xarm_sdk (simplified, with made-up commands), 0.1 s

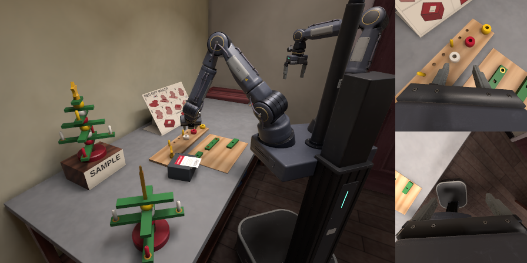R 407 -180 376, 0 0 -100, 0 -100 0, 110. L 411 464 128, 65 -11 -75, -17 -99 0, 52. Base. Camera -653 719 656, 86 -24 -45, -28 -96 -1
right.set_servo_cartesian([407.3, -179.9, 376.3, 180.0, 0.1, 0.0])
right.set_gripper_position(850)
left.set_servo_cartesian([411.2, 464.4, 127.7, 179.8, -41.3, -9.5])
left.set_gripper_position(406)
base.move(0.0, 0.0, 0.0)

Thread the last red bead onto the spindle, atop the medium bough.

right.set_servo_cartesian([407.5, -179.9, 376.3, 180.0, 0.1, 0.0])
left.set_servo_cartesian([463.7, 442.5, 119.7, 180.1, -42.0, -18.5])
base.move(0.1, -0.1, 0.0)
